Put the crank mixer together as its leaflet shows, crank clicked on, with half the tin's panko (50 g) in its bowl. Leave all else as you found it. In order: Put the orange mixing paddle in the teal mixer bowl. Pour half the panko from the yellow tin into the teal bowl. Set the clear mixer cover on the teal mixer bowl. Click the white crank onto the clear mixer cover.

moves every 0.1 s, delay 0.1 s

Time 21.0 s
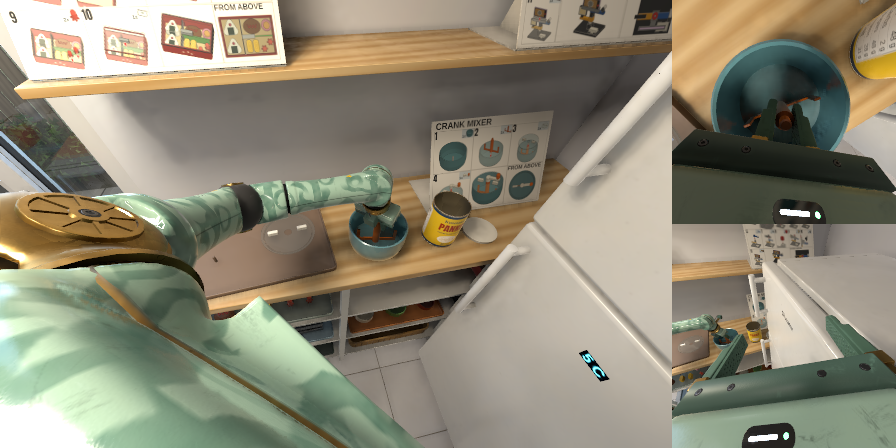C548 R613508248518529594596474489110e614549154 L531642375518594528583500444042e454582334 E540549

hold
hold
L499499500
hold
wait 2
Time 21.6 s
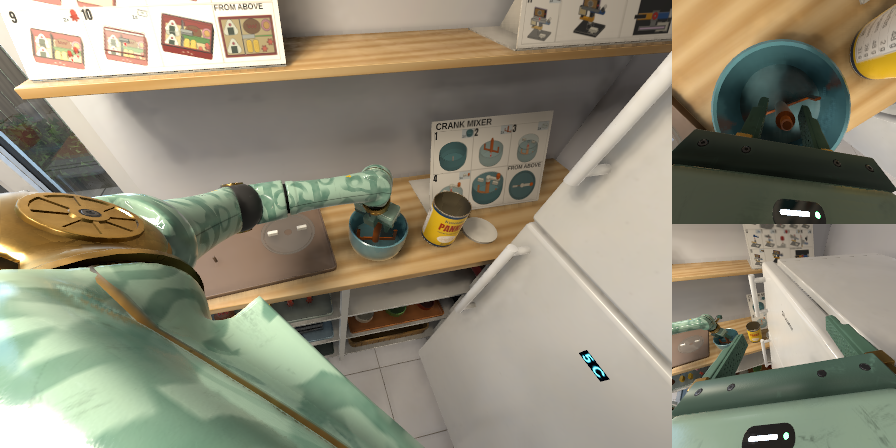C548 R613508248518529594596474489110e614549154 L531642375519594528583500444043e454582334 E540549

L497483495
L494466490500500499503
L496460488501500499500
L502462487503500498514
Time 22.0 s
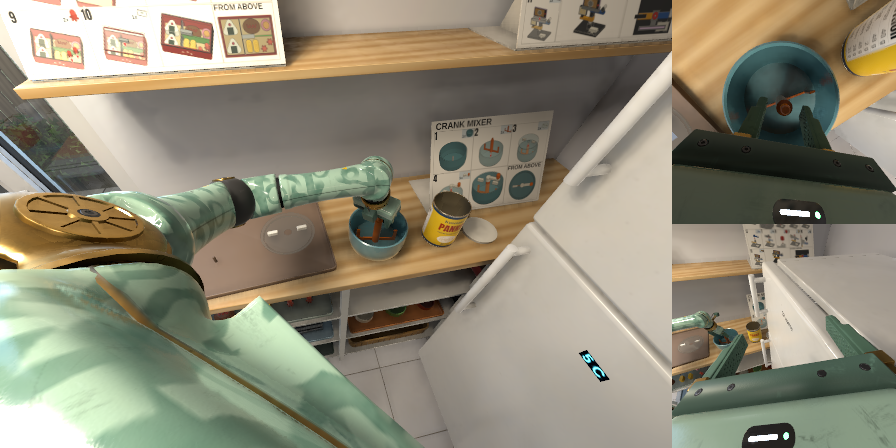C548 R613508248518529594596474490110e614549154 L530633372519594528583500444046e451580335 E540549

L518474491508501494500
L533487494512501491515
L540496495513501490500
L541498496514501490514
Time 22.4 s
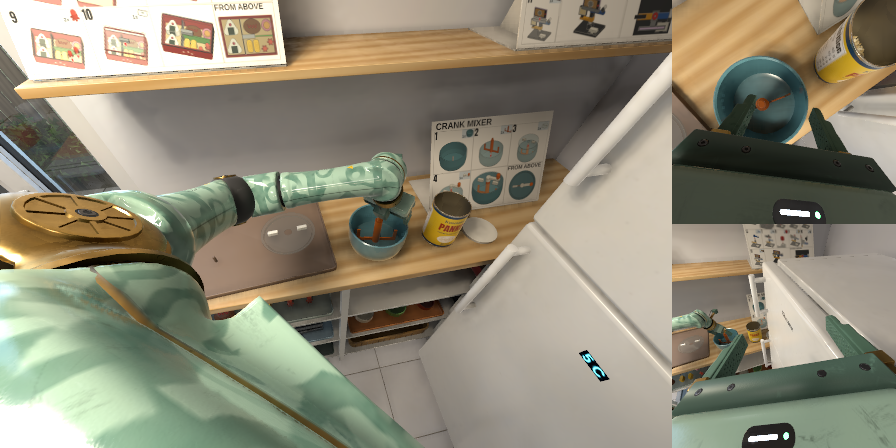C548 R613508248518529594596474489110e614549154 L541623368530586542582499443075e454580335 E540549

L541499497515501490500
L541499497515501490514
L541499496515501489500
L539499495514502489507
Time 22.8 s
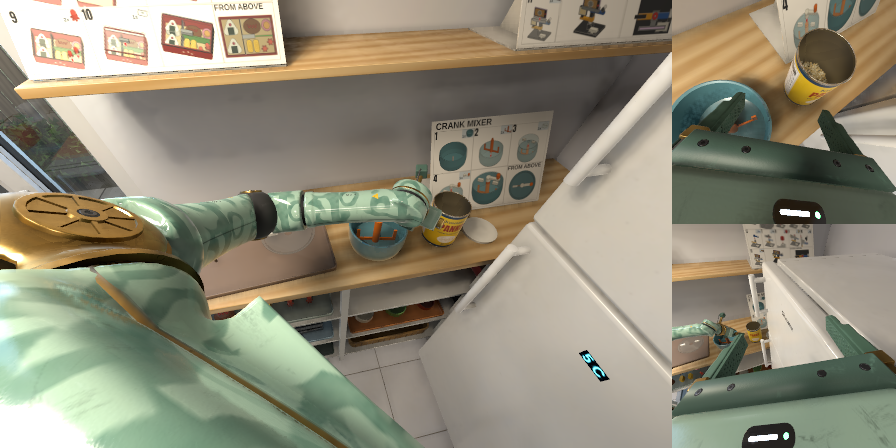C548 R613508248518529594596474489110e614549154 L557623367541572557581500442103e462584332 E540549

L532499496512502491500
L523498497509501494500
L512499498
hold
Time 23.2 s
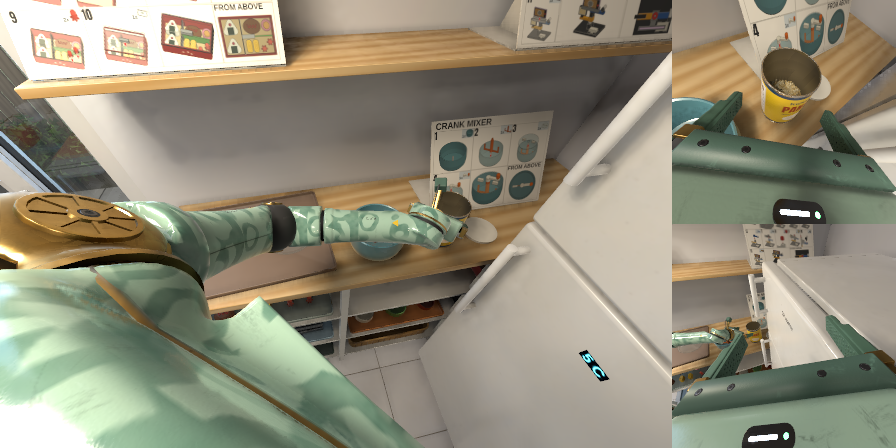C548 R613508248518529594596474489110e614549154 L570623366549557566580500440110e470588327 E540549

L500500500
L500500500500500499500
hold
hold
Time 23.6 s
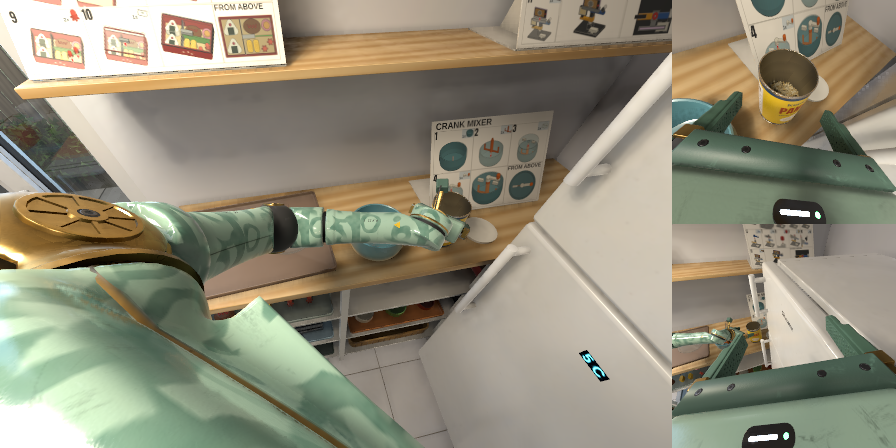C548 R613508248518529594596474489110e614549154 L570623366550556566580499440110e471588327 E540549

hold
L509508511
L518516522501501501500
L520518524
L517517521500500500500
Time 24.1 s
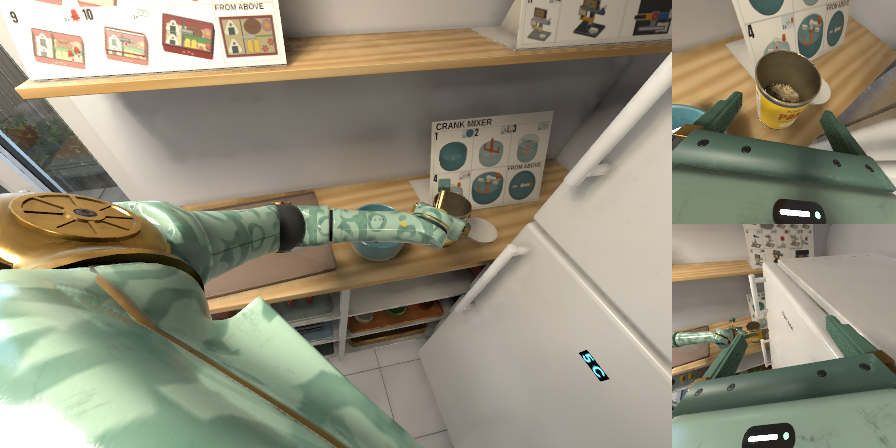C548 R613508248518529594596474489110e615549154 L574626371550556566580500440110e476586327 E540549

L515516519
L513514517
L510511514
L508509510
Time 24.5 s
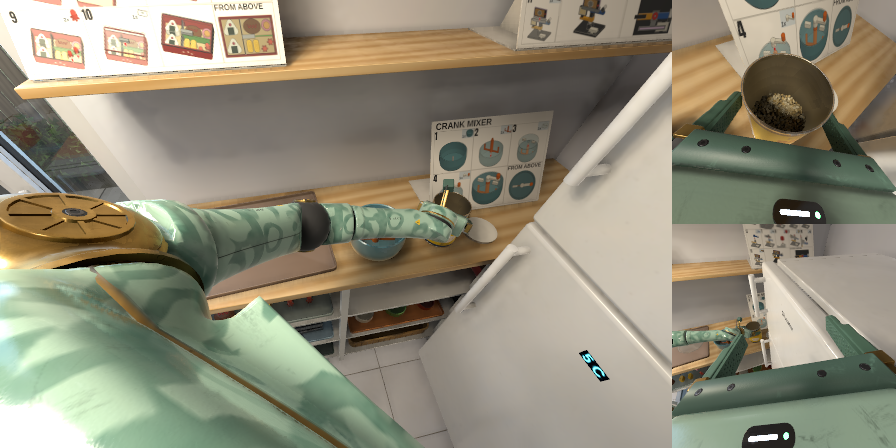C548 R613508248518529594596474489110e614549154 L582635381549556566580500440110e489582324 E540549

L505504505
L501501501
hold
L499499500500500500481
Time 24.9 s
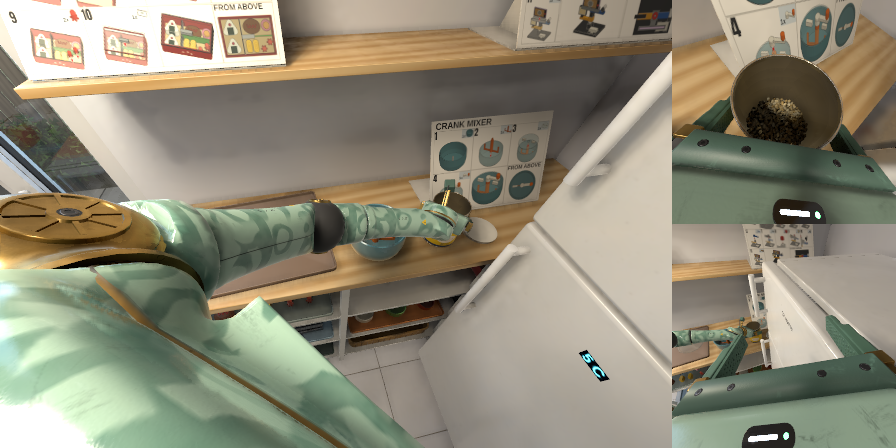C548 R613508248518529594596474489110e614549154 L583636383550556566580500440110e492581322 E540549

hold
hold
hold
hold
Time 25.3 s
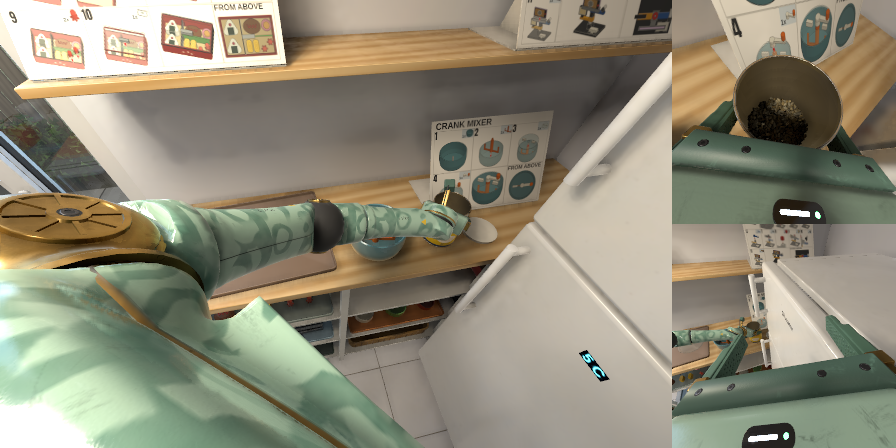C548 R613508248518529594596474489110e614549154 L583636383549556566580500440100e492581323 E540549

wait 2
L500500500
hold
L501501500
hold
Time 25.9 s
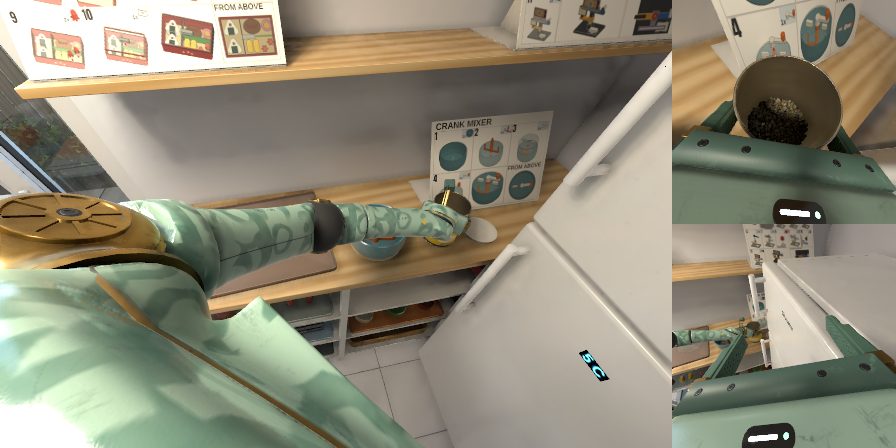C548 R613508248518529594596474489110e614549154 L583636383550556566580500440100e493581322 E540549

hold
L500482500
L499463501
L499451501
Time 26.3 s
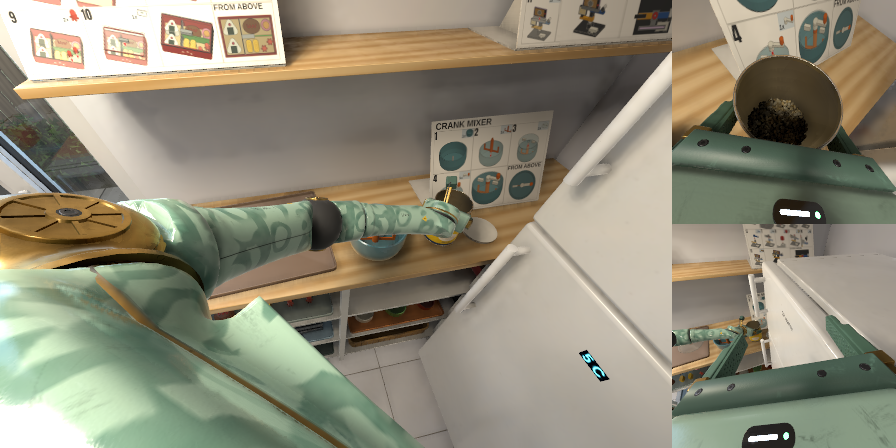C548 R613508248518529594596475489110e614549154 L583631382549557566580500440100e491581323 E540549

L497449498499500499500
L489454489496499498500
L480464479492497497500
L471480471489495496500
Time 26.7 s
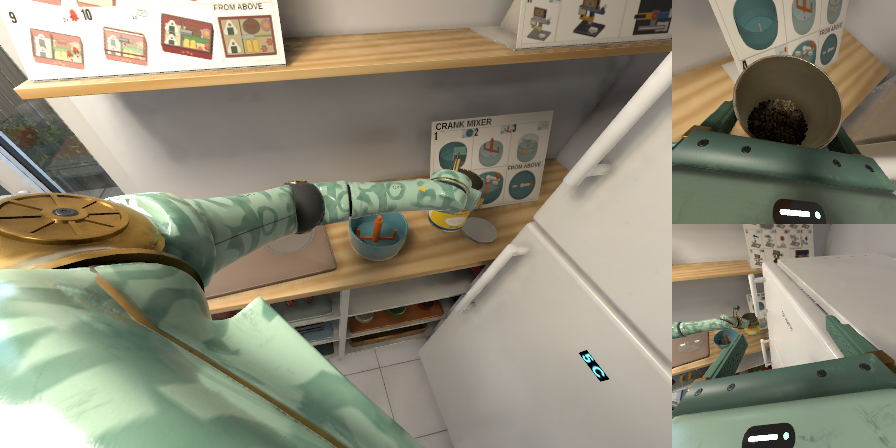C548 R613508248518529594596475490110e614549154 L579610378550560563581495442100e480578331 E540549

L465493465487495496500
L462500462486495496500
L463502462486494496500
L463503462486494496500
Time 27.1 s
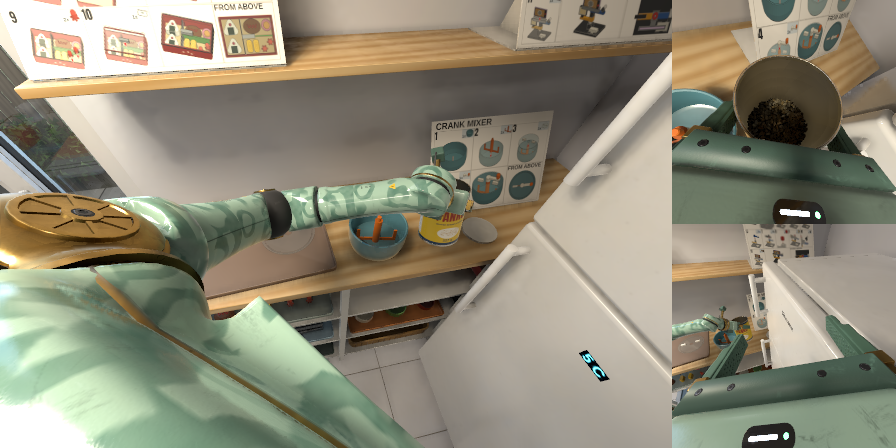C548 R613508248518529594596474490110e614549154 L563609361549568554584478451100e466585331 E540549

L463503462486494496500
L465503465485495496500
L469503471485495495500
L477505481484497494500
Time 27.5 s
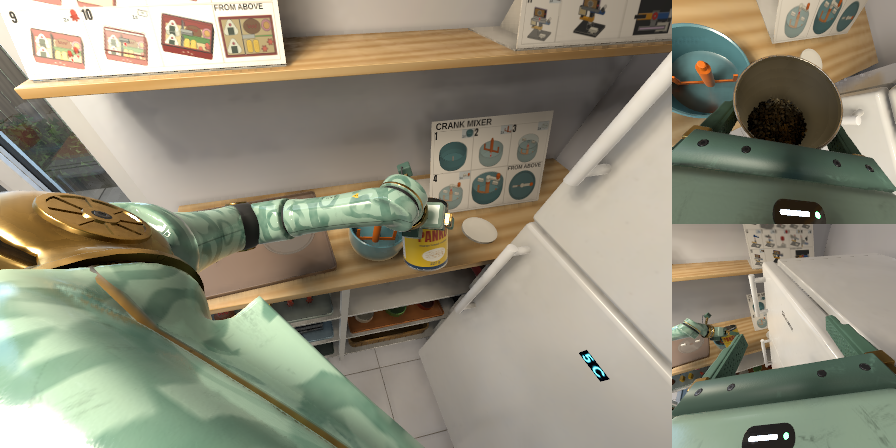C548 R613508248518529594596474490110e614549154 L550610348550575544586465462100e455589329 E540549

L486507491483498494500
L492507498483499494500
L495507502483500493500e484498499
L497507504483500493500
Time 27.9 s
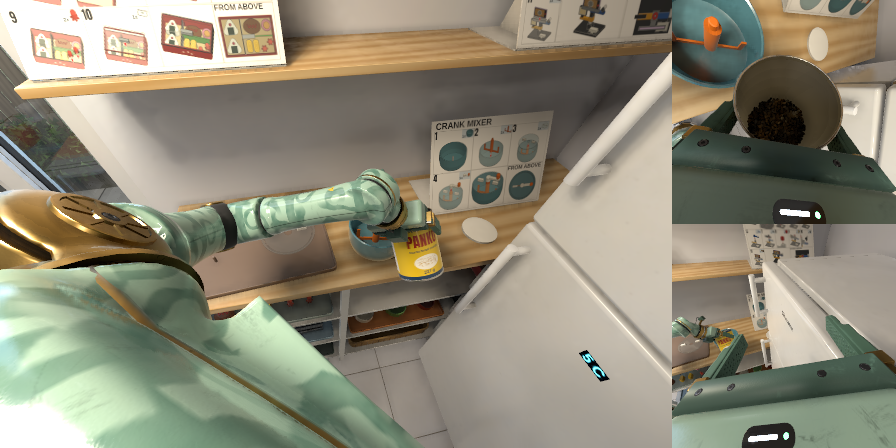C548 R613508248518529594596474490110e614549154 L545614344556578526582449475100e445588328 E540549

L497506505484500493500
L497505505484500493500
L497505506483500493500
L497504506483500493500
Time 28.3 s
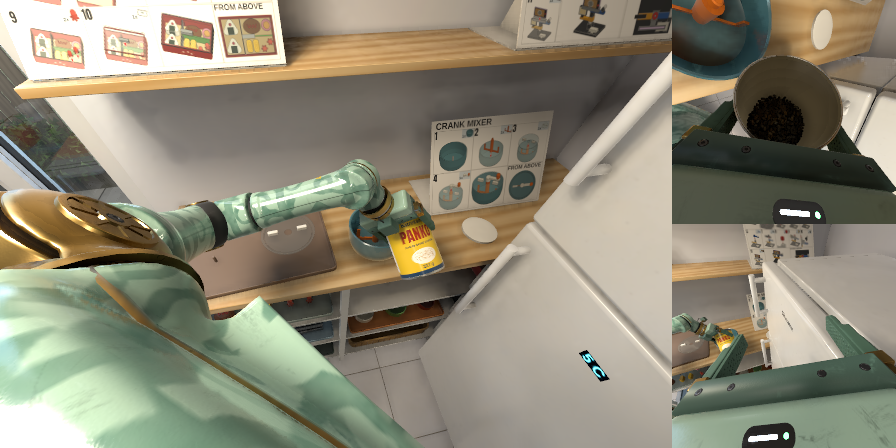C548 R613508248518529594596474489110e614549154 L543617347565576503576435492100e438587328 E540549

L497502506484500493500
L497502506484500493500
L497501506484499493500
L496501506484499493500
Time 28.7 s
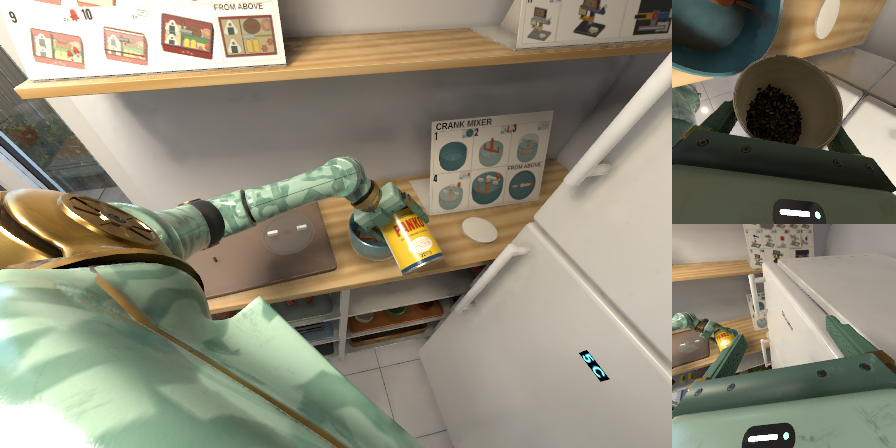C548 R613508248518529594596474489110e614549154 L542618350573567486568427509100e437587327 E540549

L497500506485500493500
L498500504490500495500
hold
L500499499
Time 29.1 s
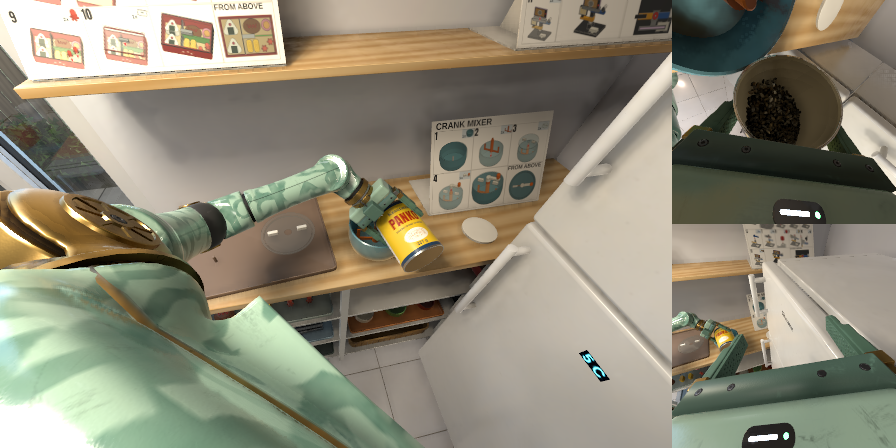C548 R613508248518529594596474489110e614549154 L541618351578559477563425520100e437588327 E540549

hold
hold
hold
hold
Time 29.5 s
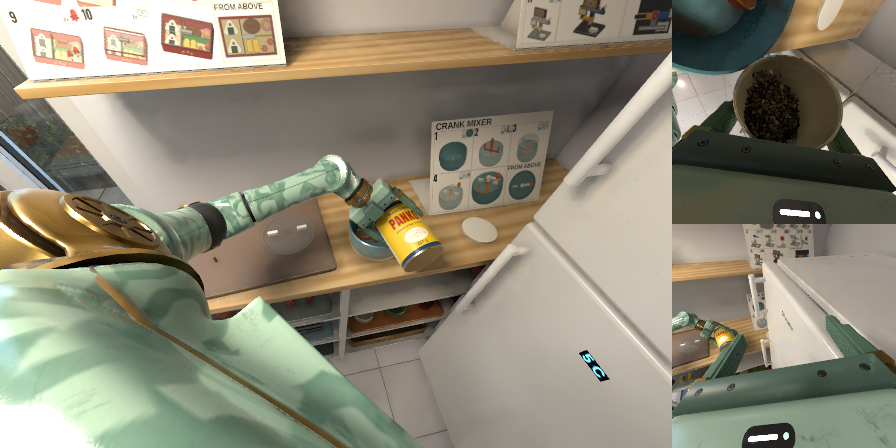C548 R613508248518529594596474489110e614549154 L541618351577559477563425520100e437588327 E540549

hold
hold
L499499500499500500500
L498499501495500498500
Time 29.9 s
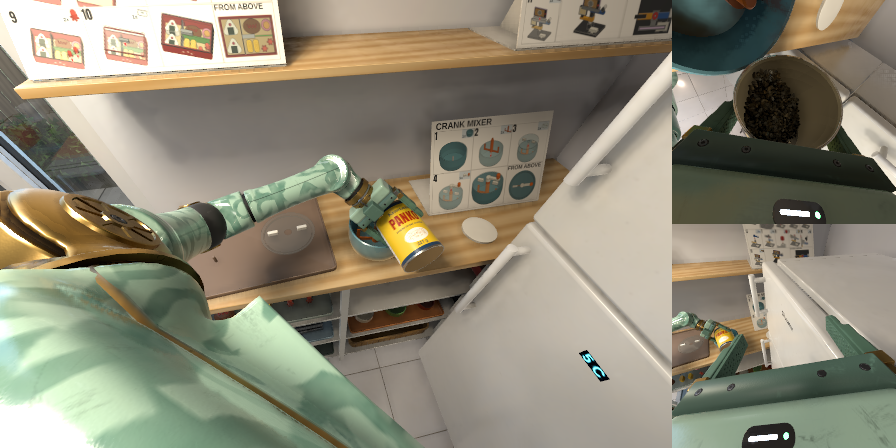C548 R613508248518529594596474489110e614549154 L541618351577559477563425520100e437587327 E540549

L498499503490500496500
L498499504488500495500
L498498504489500494500
L497498504489500495500
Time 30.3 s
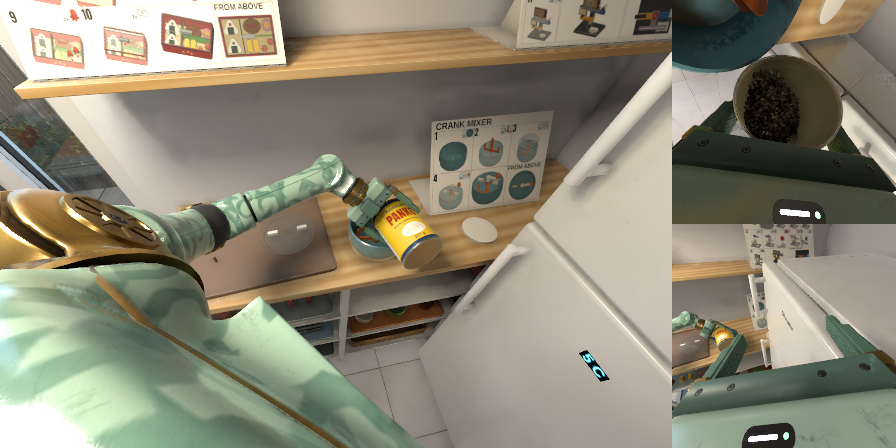C548 R613508248518529594596474489110e614549154 L541618353581549468558425532100e439589326 E540549

L497496505489500495500
L498496504491500496500
L499497502493500497500
hold
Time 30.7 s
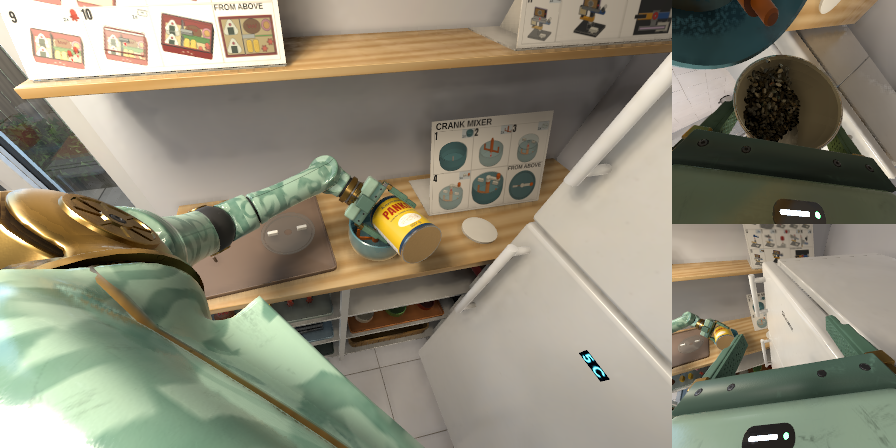C548 R613508248518529594596474489110e614549154 L540617355584540462554427542100e441589326 E540549

hold
hold
hold
hold
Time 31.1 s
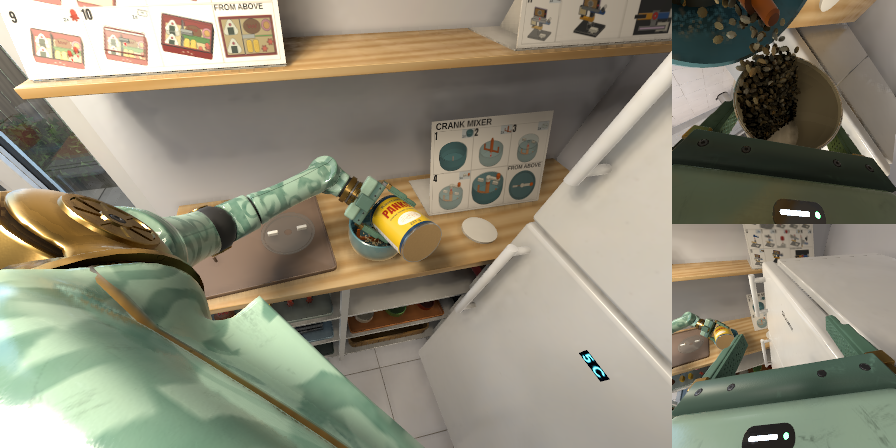C548 R613508248518529594596474489110e614549154 L540617355584539462553427543100e441589326 E540549

hold
hold
hold
hold
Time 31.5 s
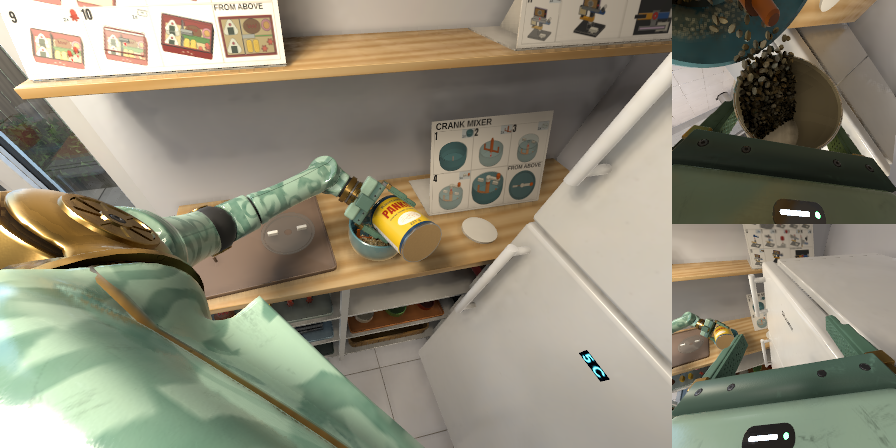C548 R613508248518529594596474489110e614549154 L540617355584539462553427543100e441589326 E540549

hold
hold
hold
L499498502497500499500
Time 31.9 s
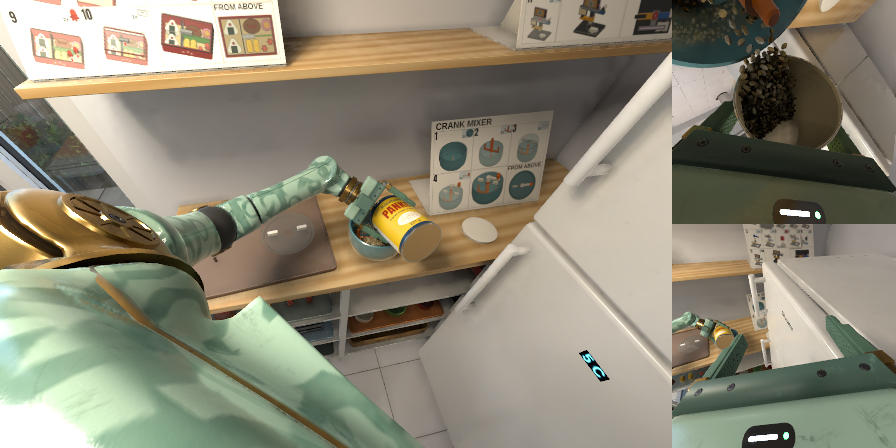C548 R613508248518529594596474489110e614549154 L540617355584539462553427543100e441589326 E540549

L499496503494500498500
L499496502495500498500
L500499499499500499500
L501502496506500502500
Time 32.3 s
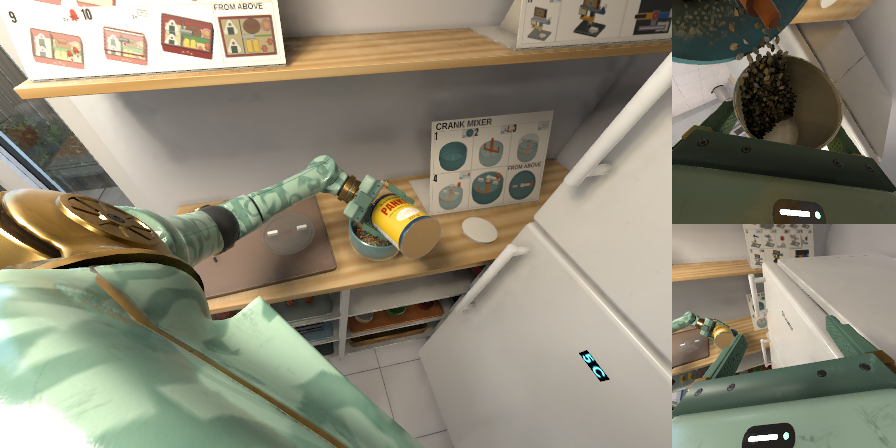C548 R613508248518529594596474489110e614549154 L539616355585535460552428546100e442589326 E540549

L502503494512500505500
L501502496509500504500
hold
hold
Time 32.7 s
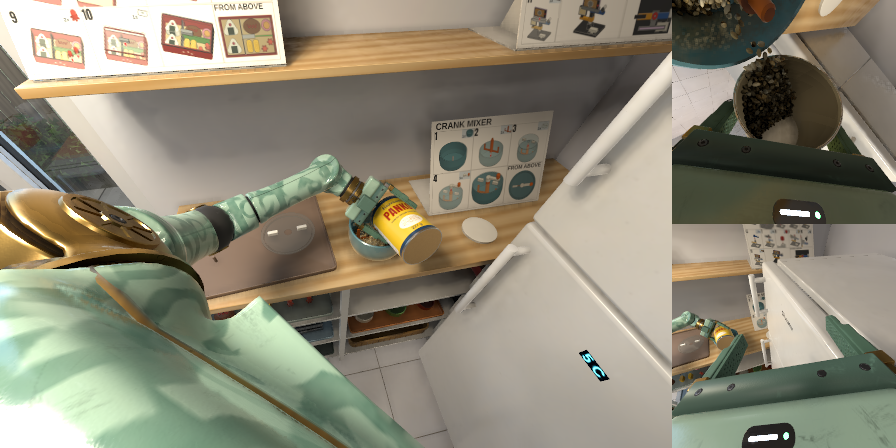C548 R613508248518529594596474489110e614549154 L540617354583544465556426538100e440589326 E540549

hold
hold
hold
hold
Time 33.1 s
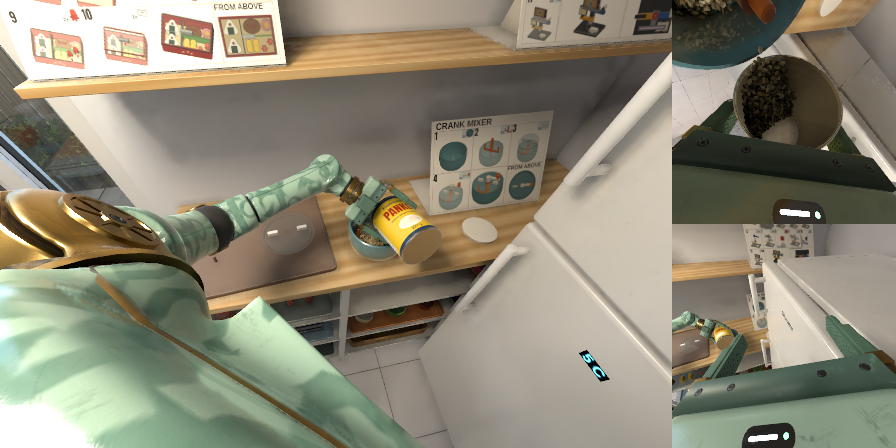C548 R613508248518529594596474489110e614549154 L540617354583544465556426538100e440589326 E540549

hold
hold
hold
hold
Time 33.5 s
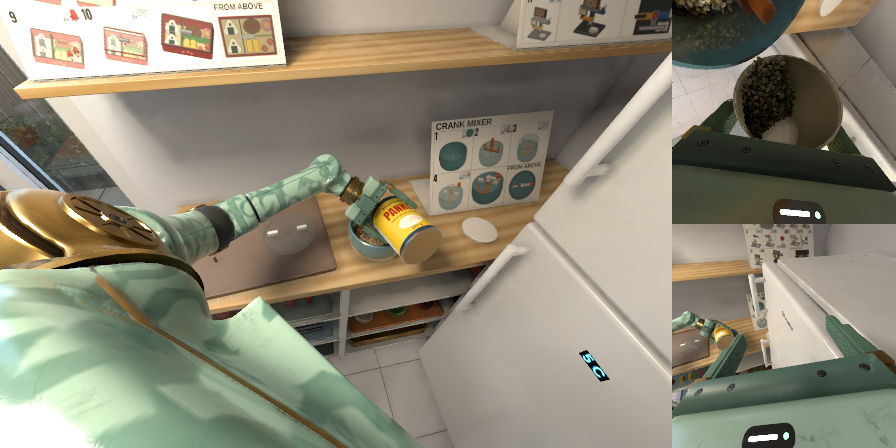C548 R613508248518529594596474489110e614549154 L540617354583544465556426538100e440589326 E540549

L502500496507500503500
L503501493515500506500
L503501492517500507500
L502500493517500507500
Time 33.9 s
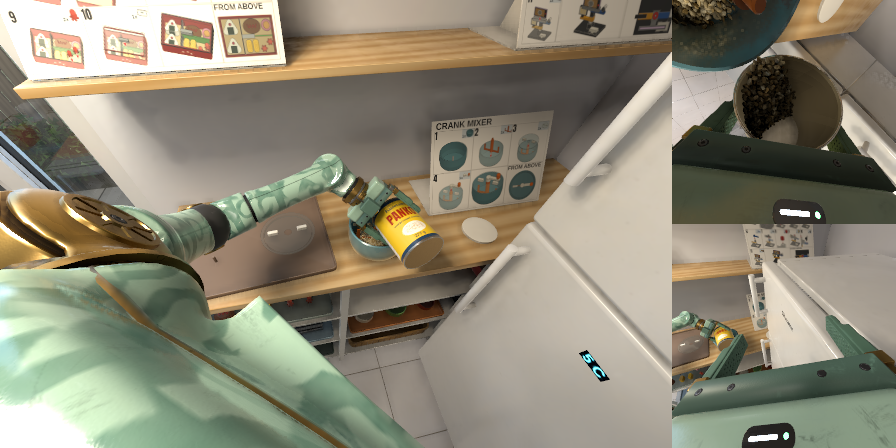C548 R613508248518529594596474489110e614549154 L541618352580554472560425527100e438588326 E540549

L503499493517500507500
L503498493517500507500
L503497492517500507500
L502497492517500507500
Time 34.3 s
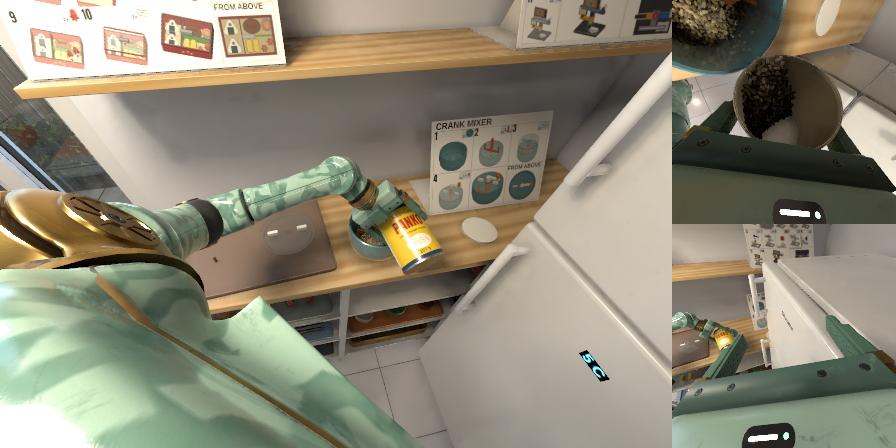C548 R613508248518529594596474489110e614549154 L543617349572569490569428505100e436586328 E540549

L502497493517500507500
L503496494516500508500
L503494494516500508500
L503493493517500507500
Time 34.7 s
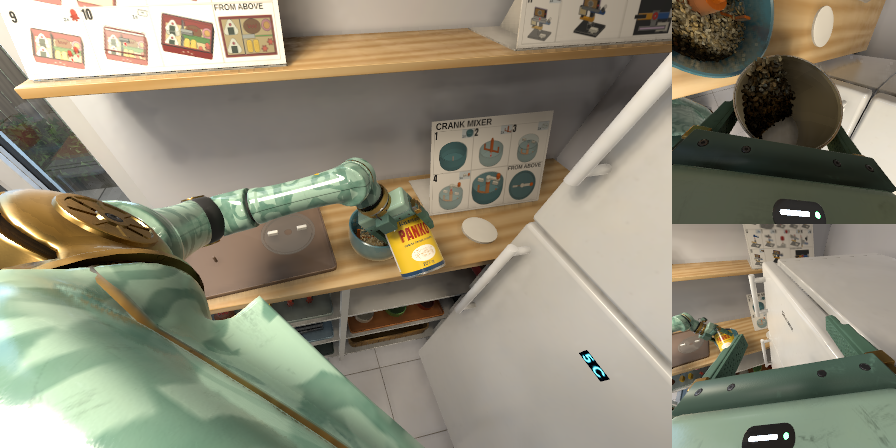C548 R613508248518529594596474489110e614549154 L544616346563577509577438488100e439585329 E540549

L502492494517500507500
L502492495517500507500e515506498
L504492496517500507500
L506492499517501507500
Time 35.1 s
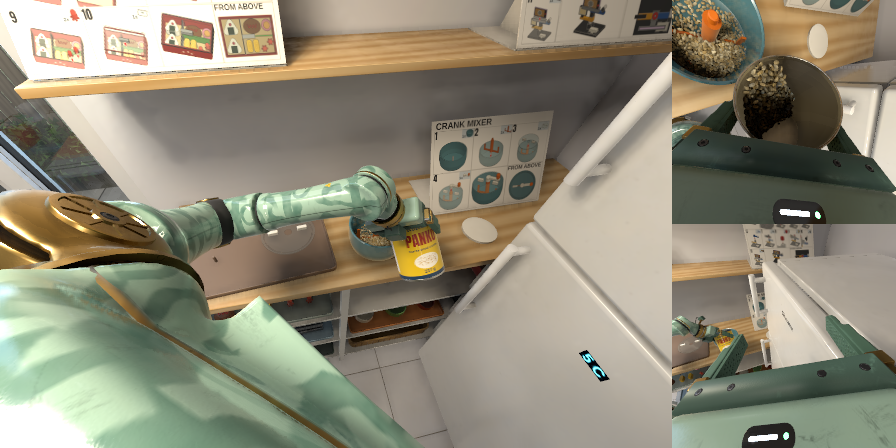C548 R613508248518529594596474489110e614549154 L545613344555578530583452473100e445587329 E540549

L512492506517502507500
L518493514517502506500
L527495526516504505500
L535496535515505505500
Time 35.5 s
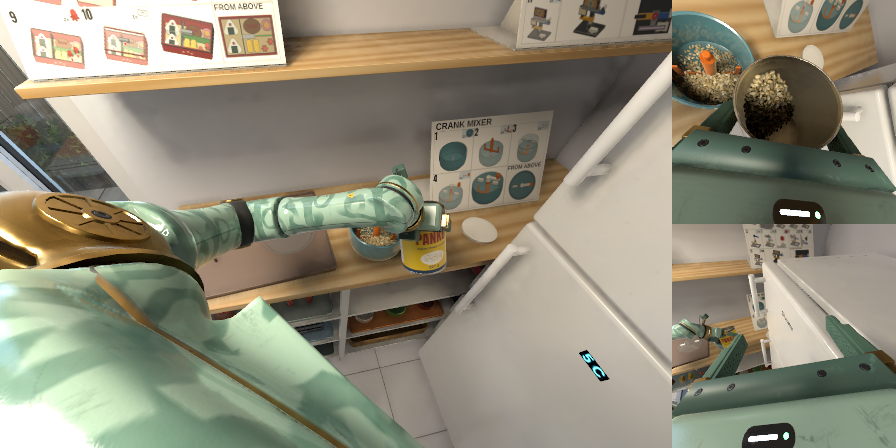C548 R613508248518529594596474489110e614549154 L551610348549574546586467461100e453588329 E540549

L538496540514506505500
L538496540514506504500
L537496540515506503500
L537497539515506503500
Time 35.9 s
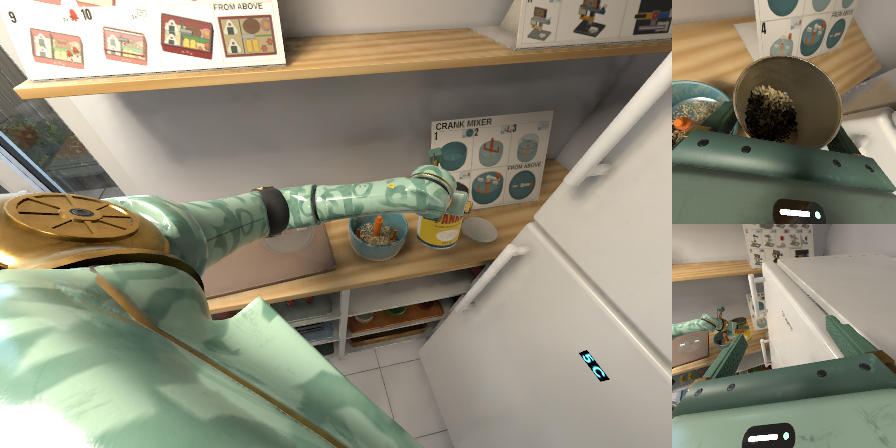C548 R613508248518529594596474489110e614549154 L568609366548567557584483449100e468583332 E540549

L535504536513506504500
L531512532512505503500
L520525521508503502500
L509538510504502501500
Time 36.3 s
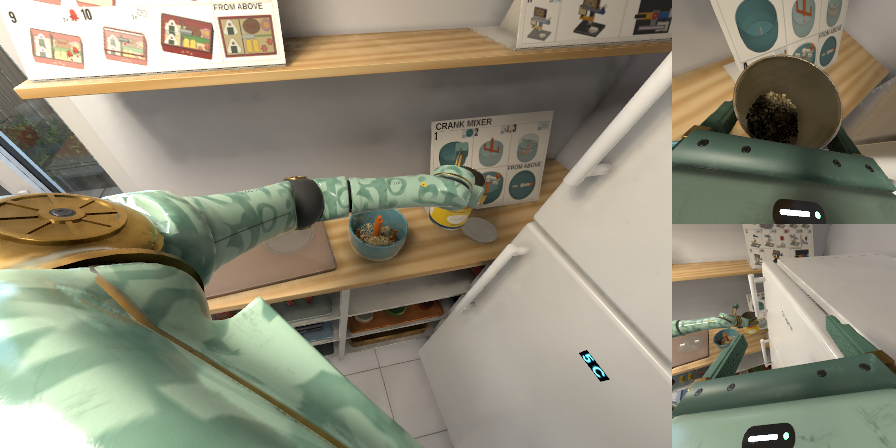C548 R613508248518529594596474489110e614549154 L583614382549557566580499440100e486576330 E540549

L501544503
L499544500
L499534498
L499521498
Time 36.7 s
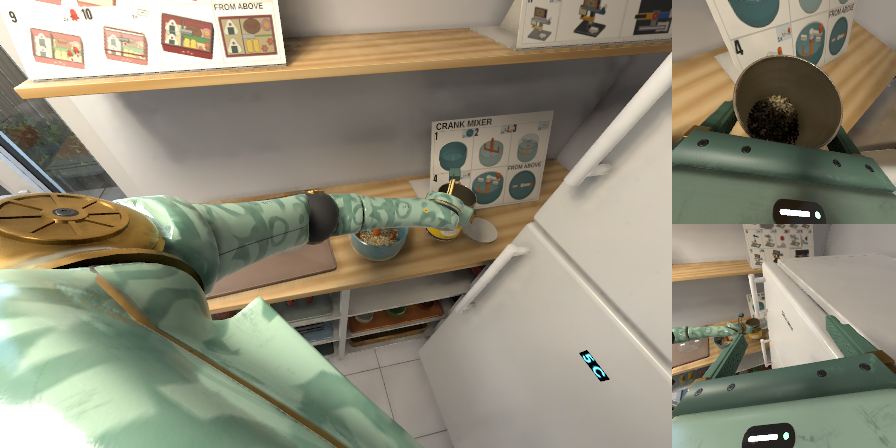C548 R613508248518529594596474489110e614549154 L584631383550556566580500440100e491580325 E540549

L498515499
L498511500
L499506499
hold
